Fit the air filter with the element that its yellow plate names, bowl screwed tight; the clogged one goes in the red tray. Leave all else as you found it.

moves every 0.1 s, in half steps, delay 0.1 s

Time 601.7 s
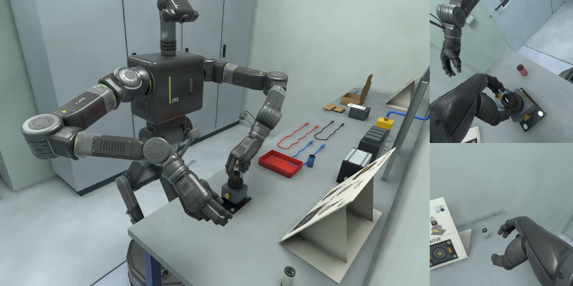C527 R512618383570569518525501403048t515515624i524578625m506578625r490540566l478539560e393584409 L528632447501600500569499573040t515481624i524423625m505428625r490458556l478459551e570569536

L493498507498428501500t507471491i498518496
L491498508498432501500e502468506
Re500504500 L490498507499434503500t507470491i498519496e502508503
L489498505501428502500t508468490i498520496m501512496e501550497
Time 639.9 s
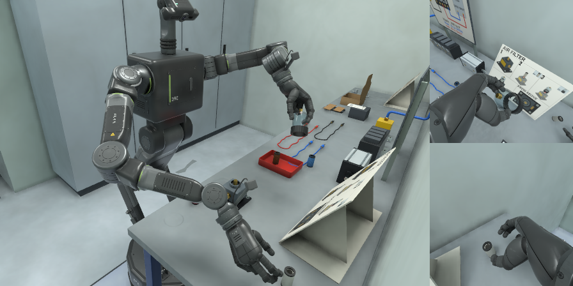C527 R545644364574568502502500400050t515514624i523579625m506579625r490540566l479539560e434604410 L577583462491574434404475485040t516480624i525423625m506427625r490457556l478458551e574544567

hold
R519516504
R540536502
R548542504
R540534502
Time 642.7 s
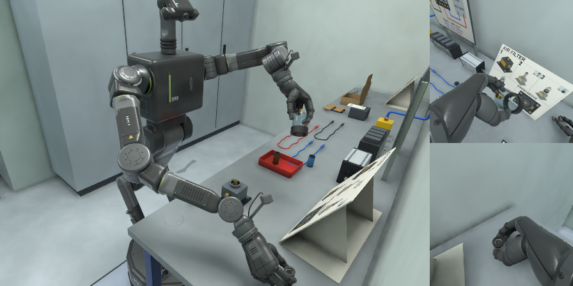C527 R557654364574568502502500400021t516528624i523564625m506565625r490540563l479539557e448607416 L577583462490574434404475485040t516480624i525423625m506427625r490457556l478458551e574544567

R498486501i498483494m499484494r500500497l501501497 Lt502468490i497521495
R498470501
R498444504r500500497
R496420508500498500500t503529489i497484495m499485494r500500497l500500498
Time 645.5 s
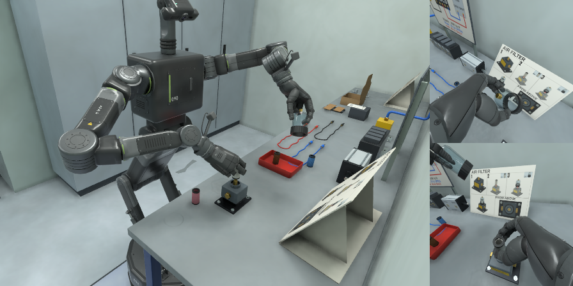C527 R527627447543574552577500437021t516528624i523564625m506565625r490543556l478542551e414593406 L577583462490574434404475485040t515480624i523423625m506427625r490457556l478458551e574544567

R499502503498500501500 Lt503467489i498521495m500512496
R499508503494500502500
R499510503494500502500
R499510503
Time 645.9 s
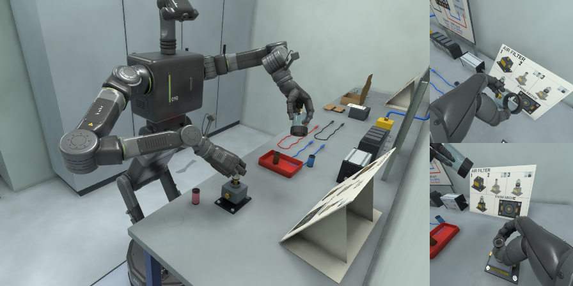C527 R527628448542575550577499437021t515528624i523564625m506565625r490543556l478542551e415594406 L577583462491574434404475485040t515480624i524423625m506427625r490457556l478458551e574544567

R499510503
R498510501
R498510501
R498510501
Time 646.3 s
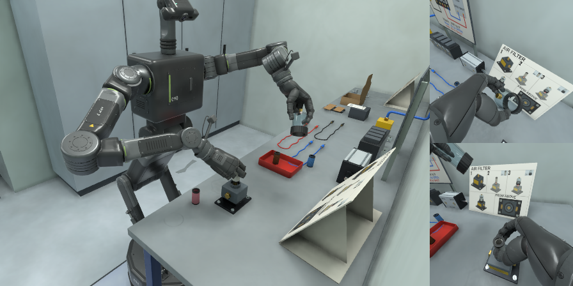C527 R527631448542575550577499437021t515528624i523564625m506565625r490543556l478542551e415595406 L577583462491574434404475485040t515480624i524423625m506427625r490457556l478458551e574544567

R498510501
R498510501
R498510501
R499510503
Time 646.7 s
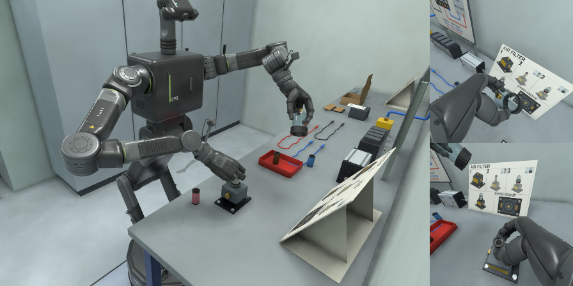C527 R527633448542576550577499437021t515528624i523564625m506565625r490543556l478542551e415597407 L577583462491574434404475485040t515480624i524423625m506427625r490457556l478458551e574544567

R499510503
R499510503
R498510501
R498510501
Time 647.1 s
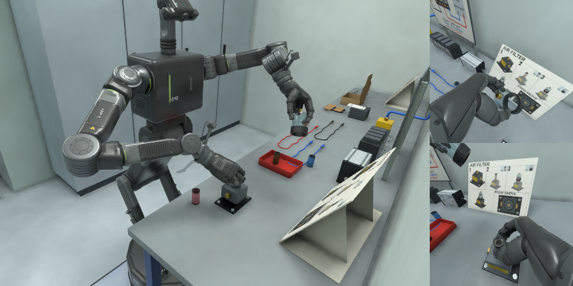C527 R527636448542575550577499437021t515528624i523564625m506565625r490543556l478542551e414598408 L577583462491574434404475485040t515480624i524423625m506427625r490457556l478458551e574544567

R498508501
hold
R498498501
hold
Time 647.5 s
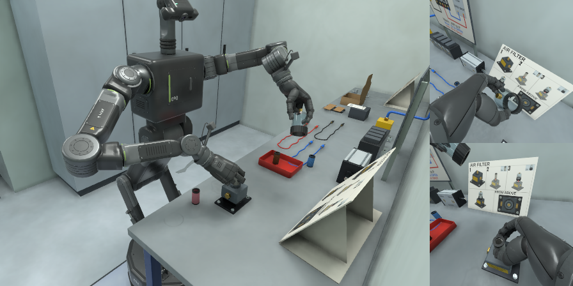C527 R527636448543575550577498437021t516528624i524564625m506565625r490543556l478542551e414598408 L577583462491574434404475485040t515480624i524423625m506427625r490457556l478458551e574544567

hold
hold
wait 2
R498498501500502500500t501517495i499491497m500492496
R498498501500506500500t500505499i500497499m500497499
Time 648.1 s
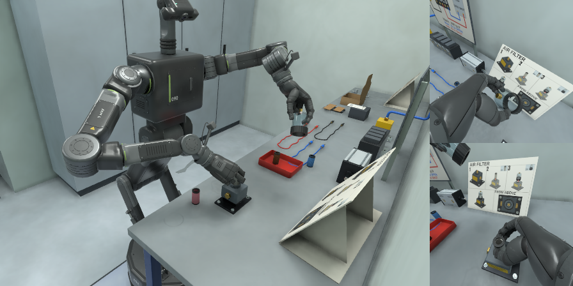C527 R527636448543575550577499436021t516528624i524564625m506565625r490543556l478542551e414598408 L577583462490574434404475485040t515480624i524423625m506427625r490457556l478458551e574544567

R499500503500506500500t500499500i500501500m500501500
R499498503500506500500t500499500i500502500m500502500
R499498503500506500500t500499500i499502500m500502500
R496496501t500498500i500502500m500502500 L494498502
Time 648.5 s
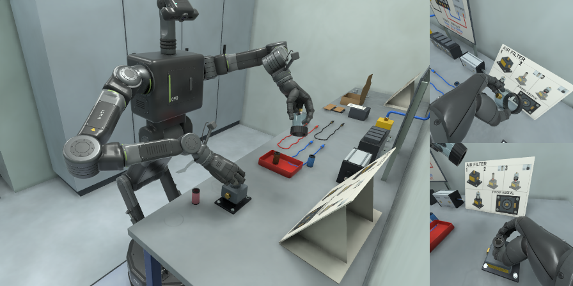C527 R527636448545575548574499433026t516525624i524566625m506567625r490543556l478542551e415600408 L577583462490574434404475485040t515480624i524423625m506427625r490457556l478458551e574544567

R487482492500502500500t500494500i500507500m500506500r500499502l500499501 L475506495510494500500
R478464478500502500500t499489500i500512500m500511500r500498504l500499503 L451516488518486502500
R468448459499504498500i500511500m500511500r500499503l501498506 L429522480526482502500
R461444439501508497500i500507500m500507500r500499506 L418526478530480501500
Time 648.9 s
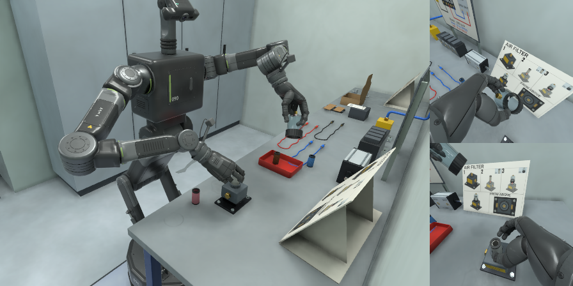C527 R523630443546576547573499431045t515516624i524577625m506577625r490541559l478540554e410595407 L569587460494581442406476475040t515480624i524423625m506427625r490457556l478458551e572542556

R465454420502516499500r500499505l500499503 L414528476532478500500e462474386
R473468407503522498500r500500504l500500502 L417530477533478502500e453480384
R479478401502528496500r500500502l500500502 L418530478531478503500e447488389
R482484399502530496500r500500502 L419532480531478503500e441498391
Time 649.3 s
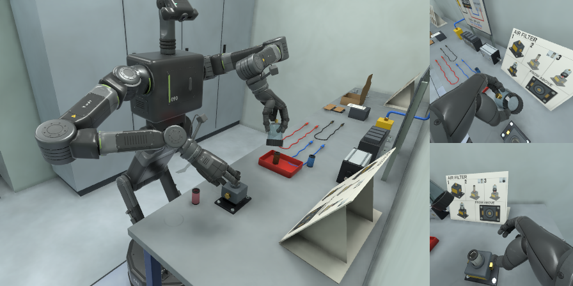C527 R517623424554574541562498421050t515514624i524579625m506579625r490541564l478539557e399586407 L552593456501592461412483456040t515480624i524423625m506427625r490457556l478458551e563537533

R482488399502530496500l501500502 L419532480531478503500e431500394
R483488400502530496500 L421532479531478503500e426508401
R483488403502530496500r500500501 L419532477531478503500
R485486406502528496500 L423538479531480503500
